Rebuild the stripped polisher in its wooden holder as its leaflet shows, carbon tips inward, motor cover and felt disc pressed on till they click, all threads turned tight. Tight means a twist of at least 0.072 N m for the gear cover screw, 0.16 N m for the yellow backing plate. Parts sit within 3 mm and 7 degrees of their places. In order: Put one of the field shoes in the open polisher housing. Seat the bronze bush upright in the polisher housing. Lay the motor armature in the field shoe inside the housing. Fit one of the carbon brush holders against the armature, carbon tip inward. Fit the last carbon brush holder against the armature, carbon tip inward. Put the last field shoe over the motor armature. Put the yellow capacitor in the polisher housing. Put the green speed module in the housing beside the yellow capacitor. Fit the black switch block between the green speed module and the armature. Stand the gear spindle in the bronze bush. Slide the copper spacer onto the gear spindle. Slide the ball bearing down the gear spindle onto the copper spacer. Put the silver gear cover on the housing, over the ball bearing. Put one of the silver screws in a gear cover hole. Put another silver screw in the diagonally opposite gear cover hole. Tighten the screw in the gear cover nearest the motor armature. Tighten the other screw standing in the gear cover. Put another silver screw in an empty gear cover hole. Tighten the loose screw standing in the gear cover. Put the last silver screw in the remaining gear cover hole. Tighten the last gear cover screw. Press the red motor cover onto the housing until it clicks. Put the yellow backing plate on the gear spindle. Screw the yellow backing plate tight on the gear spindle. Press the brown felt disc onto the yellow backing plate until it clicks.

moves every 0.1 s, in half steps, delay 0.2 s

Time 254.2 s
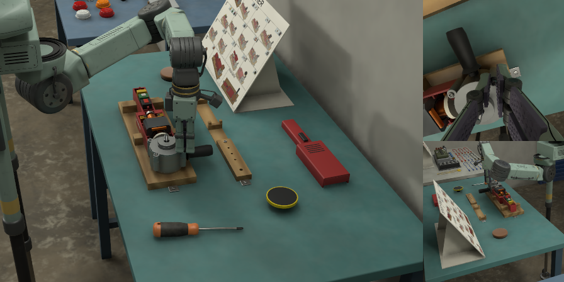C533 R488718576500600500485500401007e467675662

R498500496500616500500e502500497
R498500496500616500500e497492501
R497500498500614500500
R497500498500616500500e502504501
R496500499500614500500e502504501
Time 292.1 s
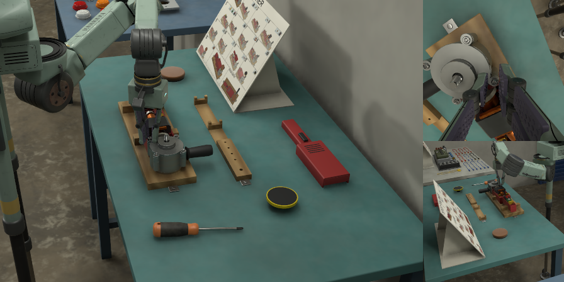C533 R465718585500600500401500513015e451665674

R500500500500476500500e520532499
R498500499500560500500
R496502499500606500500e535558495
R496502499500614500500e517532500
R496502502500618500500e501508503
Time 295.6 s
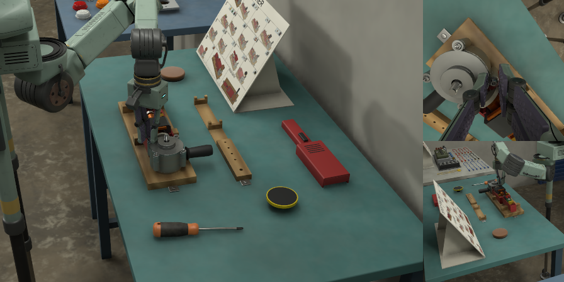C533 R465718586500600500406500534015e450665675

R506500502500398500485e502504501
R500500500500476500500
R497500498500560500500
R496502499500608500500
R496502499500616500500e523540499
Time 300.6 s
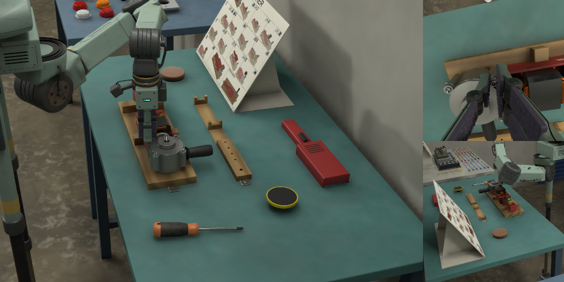C533 R464719587500600500501500600007e455676675

R504500505500616500500e498504503
R505500503500616500500e513526499
R505500503501610498500
R504500501500572500500
hold
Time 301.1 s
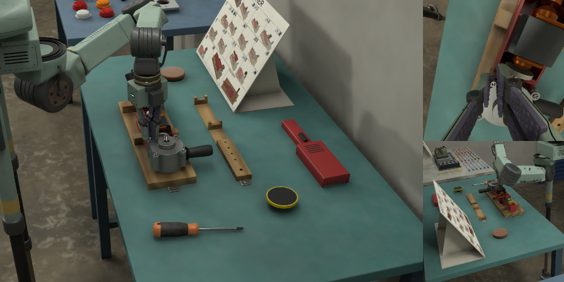C533 R465719588500600500586500551007e455677676

hold
hold
R498500499498454499510e481470506
R497498498498408499507
R496498495500386500500
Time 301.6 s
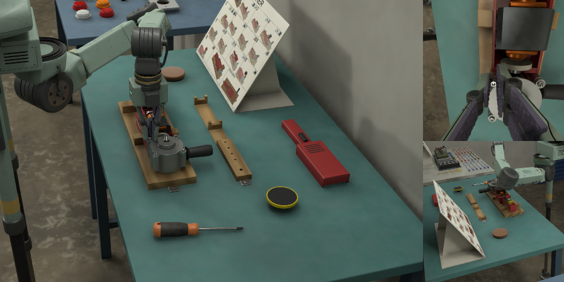C533 R465719588500600500594500534007e458683675

R496500495500384500500e460424502
R498500496500382500500e462430498
R498498496500384500500e483466496
R501500496500384500500e502498497
R502500494497382501500e509512497
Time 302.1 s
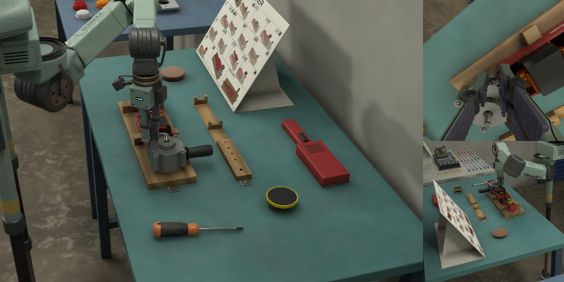C533 R464718587500600500522499597015e449666676

R502500494498384499500e508506498
R503500495500382500500e505498496
R505500496500384500500e503496495
R505500496500384500500e507504497
R504500498500384500500e499496502
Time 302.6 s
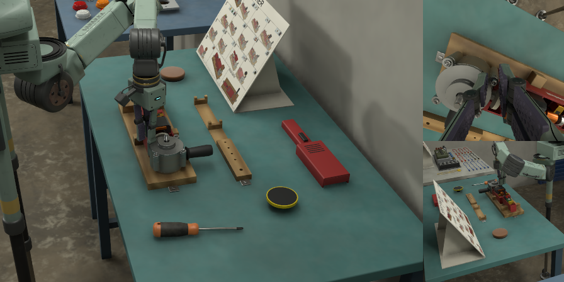C533 R465718586500600500427500569015e450666675

R506500499500384500500e496492499
R506500502500386500500e499500502
R504502501498402499485e503510502
R500502500498476499500
R497502498500560500500e533552498
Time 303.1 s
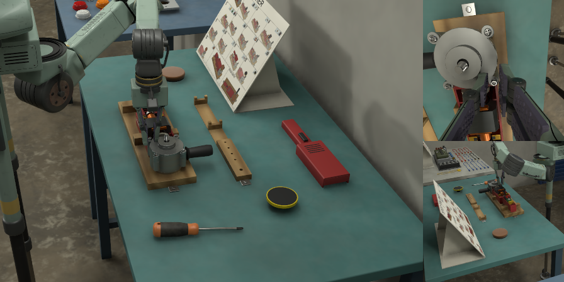C533 R466718586500600500404500473014e450665674

R496500499500606500500
R496500499500616500500e522538496
R496500502500618500500e503508499
R496500502500618500500e496498502
R498500503500616500500e496500502
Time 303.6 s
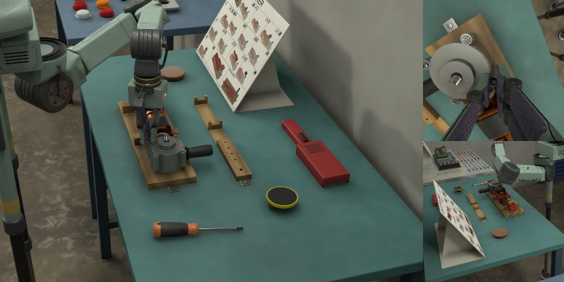C533 R465719586500600500405500533007e456675674

R498500503500616500500e493494503
R499500504501616498500e498502503
R499500504501614498500e501506503
R501500506500616500500e495500504
R501500506500616500500e491494506
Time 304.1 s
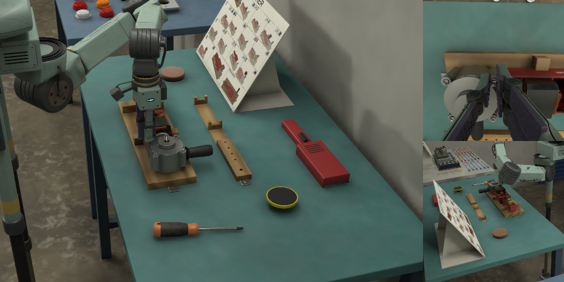C533 R464719587500600500480500598007e455675675

R504500505500616500500e495498504
R504500505501618498500e498502503
R505500503501618498500e512524496
R505500503500610500500
R504500501500572500500
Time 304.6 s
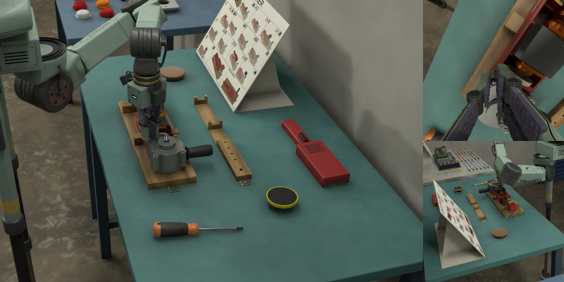C533 R464719588500600500574500568007e454676676

hold
hold
hold
R498500499500454500510
R497498498500408500507e469442510
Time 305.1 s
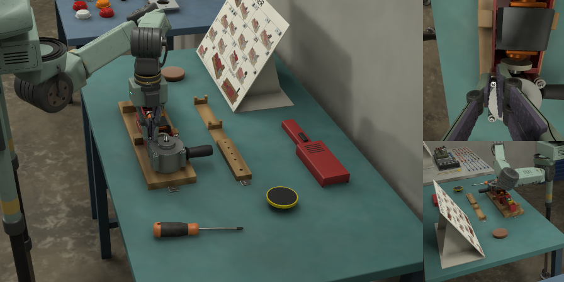C533 R465719588500600500595500532007e458683675

R496498495500386500500
R496498495498384499500
R498498496498382499500
R499500494500384500500e479456495
R499500494499384502500e498488496
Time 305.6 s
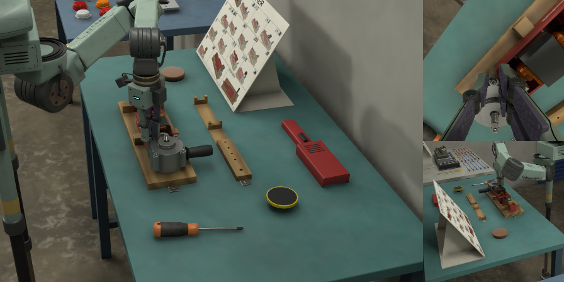C533 R464718587500600500541500591014e451670676

R502500494497386501500e507506497
R503500495498382499500e504502498
R503500495500384500500e503498495
R503500495500382500500e506500495
R504500498500386500500e507504497
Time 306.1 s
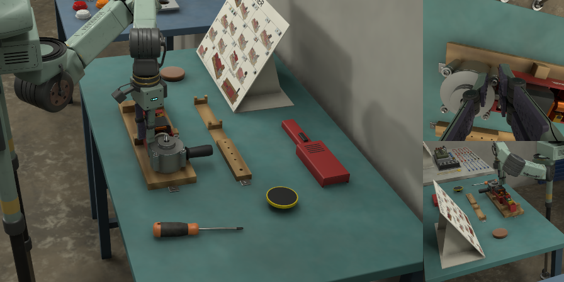C533 R464718586500600500442500582014e449665675

R506500499500384500500e503500499
R506500499500384500500e501498498
R507502500500384500500e504506501
R504502501500398500485e506512502
R500502500500476500500
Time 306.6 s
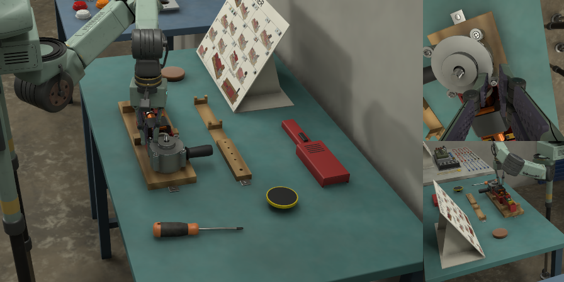C533 R466718585500600500400500493014e450665674

R496500499500560500500
R496500499500608500500
R494500501500614500500e520538499
R496500502500616500500e506514502
R496500502500614500500e498504506
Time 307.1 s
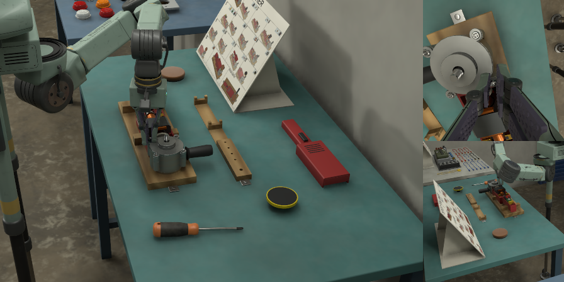C533 R465719585500600500401500514007e456673674

R498500503500614500500e498502503
R498500503500614500500e492494504
R499500504500618500500e489490505
R501500506500616500500e492496504
R501500506501614498500e498502503
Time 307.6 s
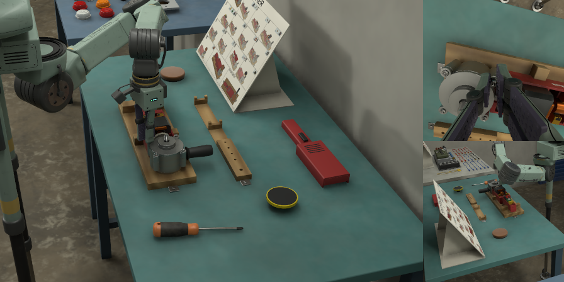C533 R464719586500600500461500592007e456675675

R502500504501614498500e498504506
R504500505500616500500e499504502
R505500503500614500500e498504503
R505500503500618500500
R506500502500608500500e525546493
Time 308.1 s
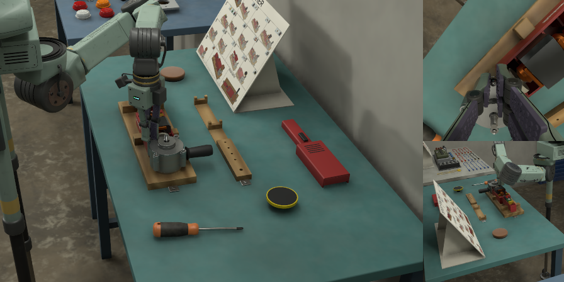C533 R464719588500600500558500581007e455676676

R504500501500572500500
R503500499498528499500
hold
hold
R498498499501452498510
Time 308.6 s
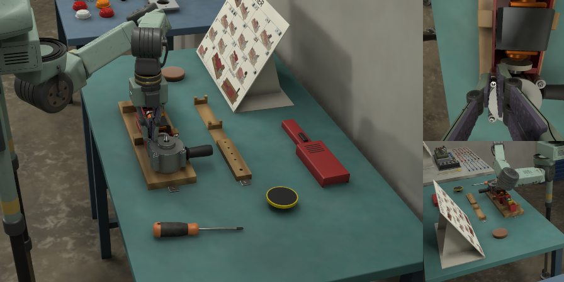C533 R465719588500600500595500531007e458683675

R498498496500406500507
R496498495500382500500e461424507
R496498495500382500500
R496498495500384500500
R499500494498384499500e478464500
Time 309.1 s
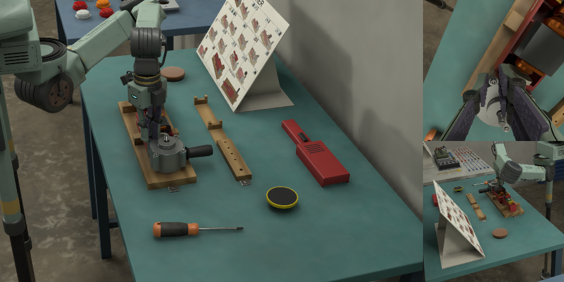C533 R464718588500600500559500581014e454674676

R501500496498386499500e498496499
R501500496497386501500e507508497
R502500494499382502500e505500496
R503500495500384500500e503496495
R505500496500384500500e508504496
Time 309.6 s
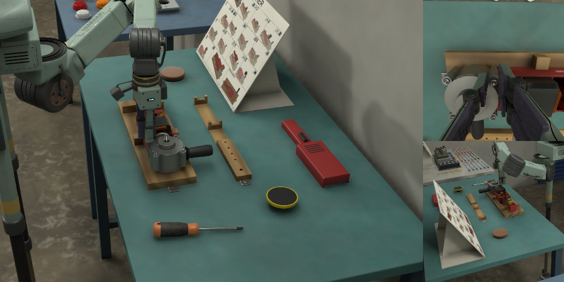C533 R464718586500600500461500592014e449665675

R504500498500384500500e507506497
R506500499500382500500e504502498
R506500499500386500500e501498498
R506500499500386500500e504506501
R504502501500400500485e497496501
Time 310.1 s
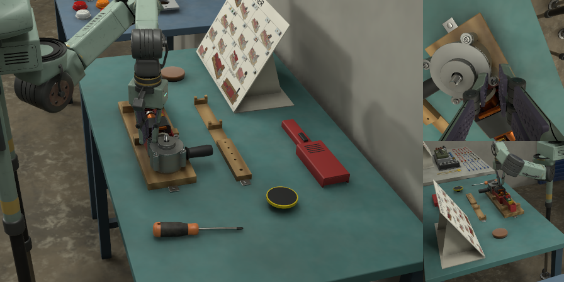C533 R465718586500600500401500514014e451665674

R502502501500474500500
R497502501500558500500
R496502499500606500500
R494500501500616500500e527546496
R496500502500620500500e512524501
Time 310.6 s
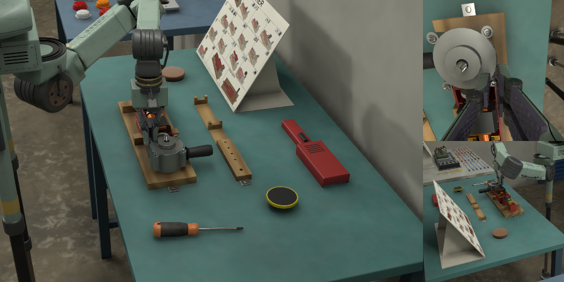C533 R465719585500600500400500491008e453669674

R496500502500618500500e502510504
R498500503500618500500e499506504
R498500503500616500500e498502503
R499500504500614500500e497502505
R499500504500614500500e494498505
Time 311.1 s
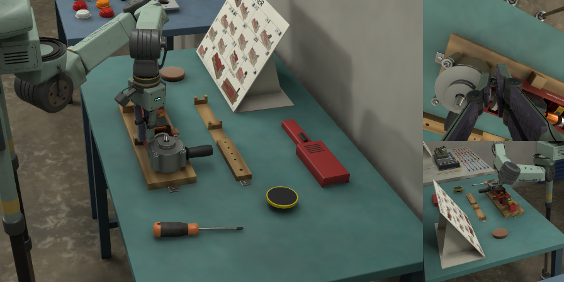C533 R464719586500600500443500582007e456675674

R501500506500614500500e490494508
R501500506500616500500e492498509
R504500505500618500500e495502507
R504500505500616500500e498504503
R505500503498616499500e504516501
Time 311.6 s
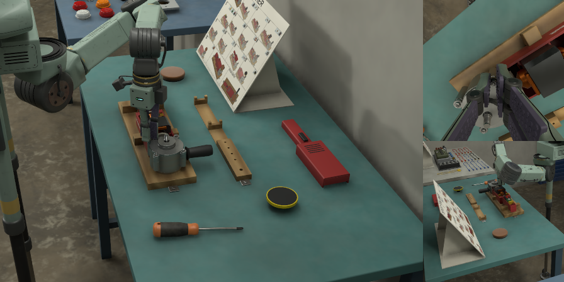C533 R464719588500600500541500591007e454675676

R506500502498606499500
R504500501499572497500
R503500499501530498500
hold
hold
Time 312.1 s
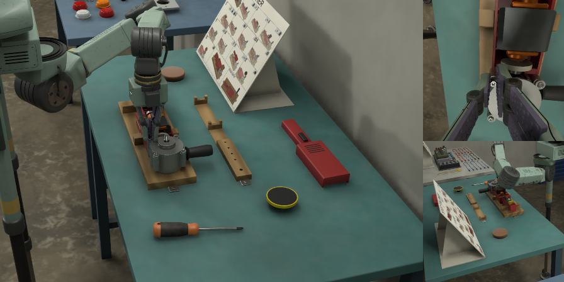C533 R465719588500600500595500532007e457681675

R498500499500452500510e481466506
R497498498498406499507
R496498495500386500500
R496498495500384500500
R498498496500384500500e470446498
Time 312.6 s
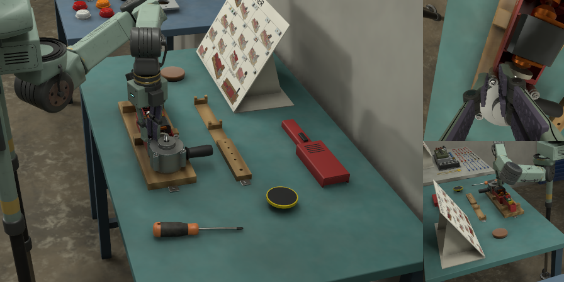C533 R464719588500600500574500567014e454675676

R498498496498386499500e491484499
R499500494498386499500e504502498
R502502494497386501500e505502496
R503500495499384502500e507504497
R503498495500384500500e509502494
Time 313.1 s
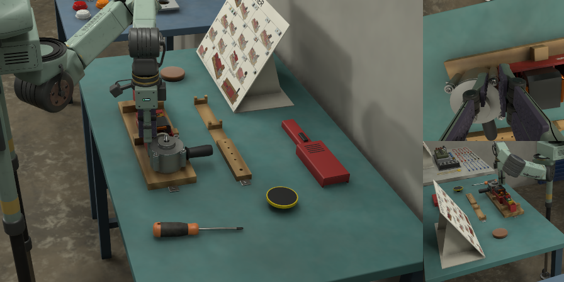C533 R464718587500600500481500598014e449666676

R505500496500386500500e505500496
R505500496500386500500e501496498
R504500498500386500500e504502498
R506500499500386500500e498496499
R507502500500384500500e496496502
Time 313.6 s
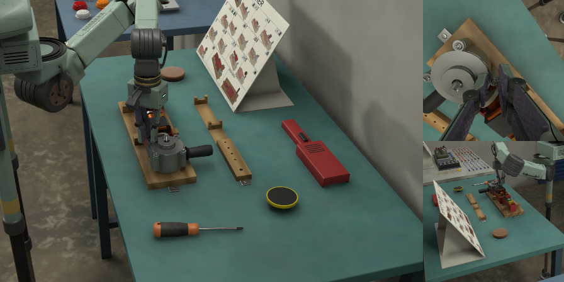C533 R465718586500600500406500534014e450665675

R504504501500400500485e506512502
R500502500500478500500e523538501
R496500499500560500500
R494500501501604498500
R494500501500616500500e518534498
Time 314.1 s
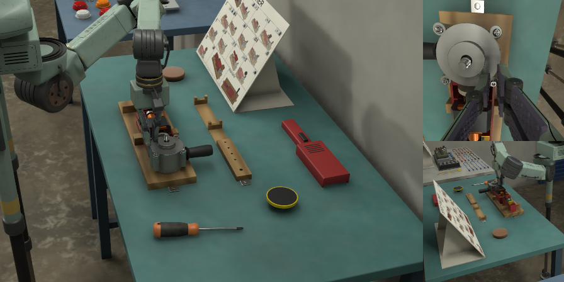C533 R466719585500600500404500473008e452668674

R496500502500618500500e499506504
R496500502500616500500e491490506
R498500503500614500500e495498504
R499500504500614500500e495500504
R499500504500616500500e497502505
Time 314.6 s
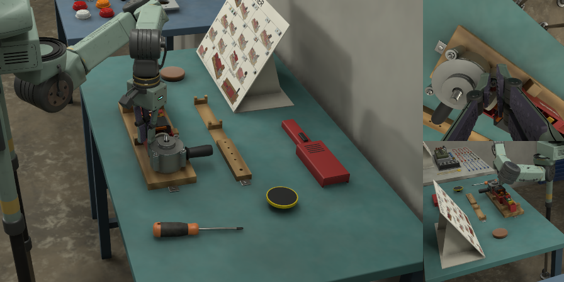C533 R464719586500600500427500568007e456675674

R501500506501614498500e498502503
R501500506501616498500e498502503
R504500505501616498500e492494504
R504500505500616500500e489490505
R505500503500614500500e501506503
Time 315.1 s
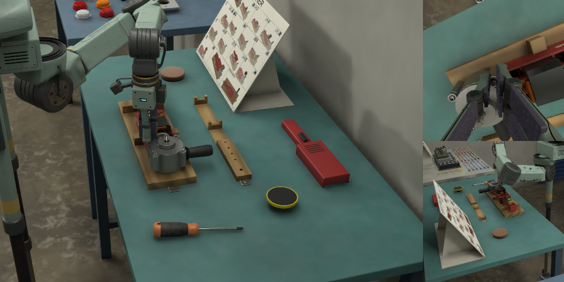C533 R464719587500600500522500598007e455676675

R505500503500616500500
R506500502500608500500
R504500501500570500500
R503500499498528499500
hold
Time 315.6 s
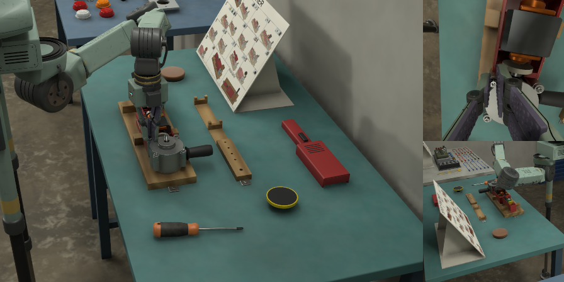C533 R465719588500600500593500536007e458682675

hold
R499498497500452500510e482464509
R498498496500406500507
R495498497500384500500
R496498495500382500500e459426506
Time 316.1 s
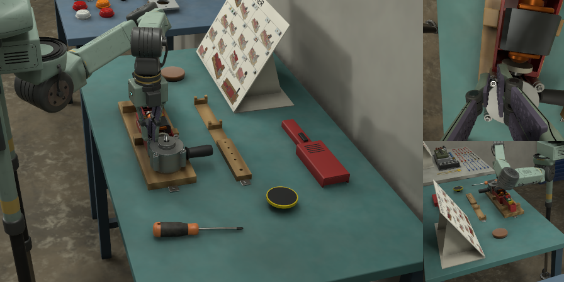C533 R465719588500600500587500550011e458682675

R496498495500384500500
R499498494500384500500e475452497
R499500494498384499500e494488498
R502500494498386499500e503500499
R503500495500384500500e504498498
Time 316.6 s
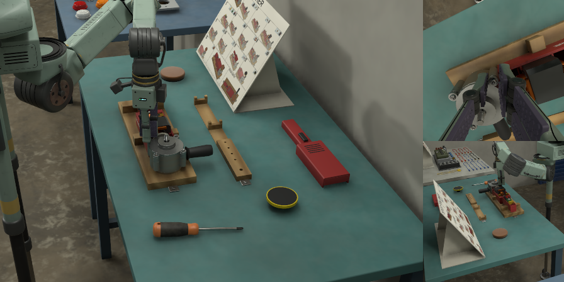C533 R464718587500600501501499600014e449665676

R503500495499384502500e505502496
R505500496500386500500e507506500
R504500498500386500500e504500498
R506500499500384500500e501498498
R506500499498382499500e503504499
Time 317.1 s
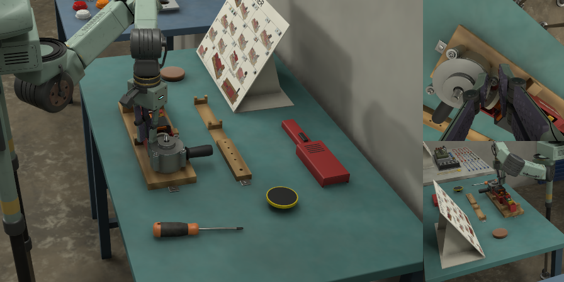C533 R465718586500600500415500553014e450665675

R507502500498384499500e504510501
R504504501500400500485e502502501
R500504500500476500500
R496502499500558500500
R496500499500604500500
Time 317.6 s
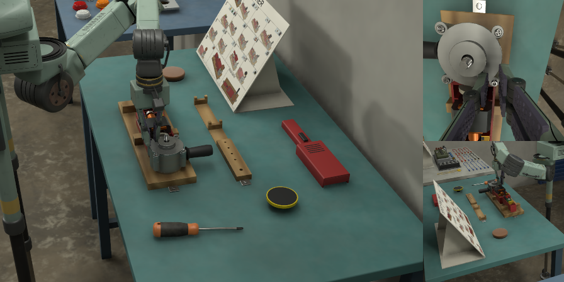C533 R466719586500600500407500462012e451666675

R496500499500612500500e527546496
R496500502500612500500e511524498
R496500502500616500500e502508501
R498500503501612498500e497498501
R498500503501612498500e498500503
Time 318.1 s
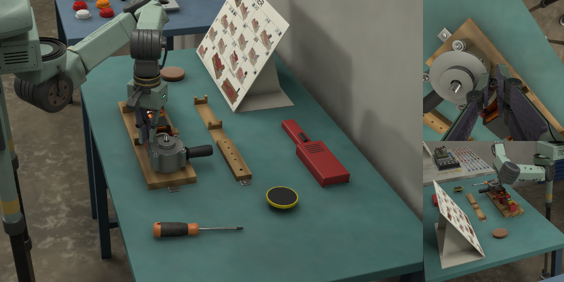C533 R465719586500600500413500549007e456675674

R499500504500614500500e495500504
R499500504500616500500e491494506
R501500506500616500500e488490507
R501500506500614500500e498504503
R501500506500614500500e499508502
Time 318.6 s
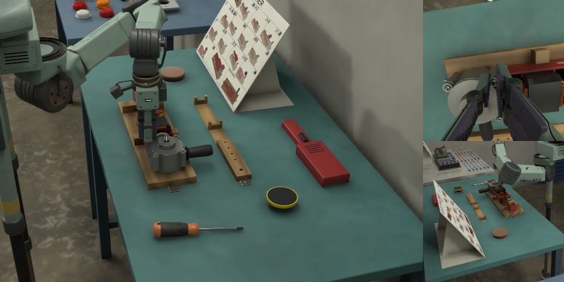C533 R464719587500600500495500600008e455675675

R502500504500606500500e499504502
R501500503501568498500e497496501
hold
R500500500500506500500
hold
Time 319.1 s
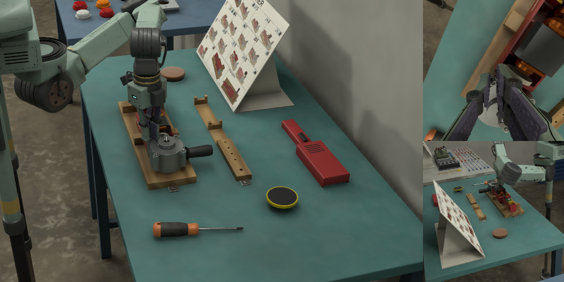C533 R464719588500600500568500573007e454676676

hold
R500500500500514500500
R501500503500526500500
R501500503500534500500
R502500501500534500500
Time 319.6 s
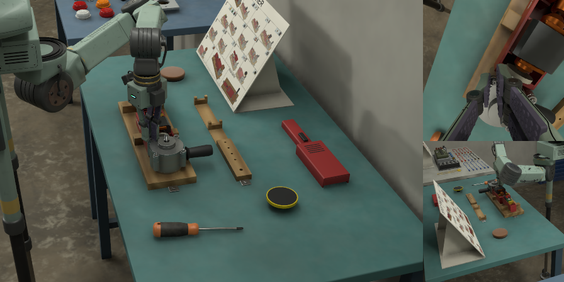C533 R464719588500600500573500568007e455676676

R502500501500536500500
R502500501500534500500
R502500501500534500500
R502500501501532498500
R502500501501522498500
